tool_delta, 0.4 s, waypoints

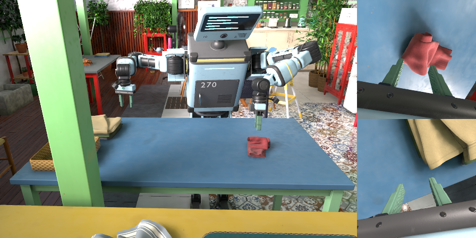R -316 534 1526, -1 100 -1, -96 0 27, 52. L 390 563 1248, -3 98 -19, -13 -19 -97, 52. Base. Camera 663, -1 38 92, 100 2 0

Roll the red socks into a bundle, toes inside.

L506484527489496517500 B500500500
